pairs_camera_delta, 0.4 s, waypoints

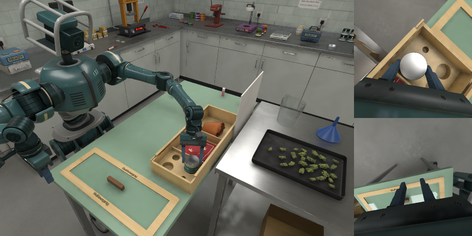R -452 201 725, 0 80 59, -82 -34 46, 36. L 65 184 913, -4 98 18, -100 -5 6, 63. Base. Camera 763, 0 -81 -59

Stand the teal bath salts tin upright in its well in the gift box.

R: position x=+0 y=+0 z=+0 | L: position x=-1 y=+16 z=+12 grip=-10 | base forward=+0 left=+0 turn_left=+0.0
